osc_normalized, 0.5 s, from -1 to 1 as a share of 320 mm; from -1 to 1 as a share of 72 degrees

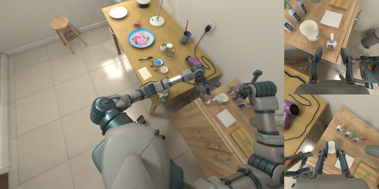R 679 -203 162, 51 0 -86, 22 -97 13, 21. L 585 -123 71, 0 -74 -68, -100 0 0, 56. Base. Camera 104 36 737, 26 25 -93, 69 -72 -1

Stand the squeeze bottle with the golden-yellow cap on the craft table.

[0.184, -0.077, 0.002, 0.056, -0.190, -0.354, 0.38, -0.068, 0.291, 0.123, 0.000, 0.000, 0.000, -0.17, 0.000, 0.000, 0.000]
